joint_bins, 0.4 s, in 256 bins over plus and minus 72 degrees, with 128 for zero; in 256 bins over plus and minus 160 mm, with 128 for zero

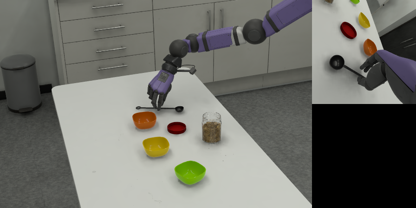R joints 31 46 39 -54 -48 -29, 637 -187 26, 17 -17 -97, 70 72 0, 21, tips 15 29 122, 23 65 123, 6 65 122, -8 32 78, -19 32 70. Torso joints 234. Camera 1121 1599 971, -23 -86 -45, -96 27 -4

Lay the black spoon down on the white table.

129 130 141 112 120 148 56 128 128 128 128 128 128 128 128 128 128 128 128 128 128 128 128
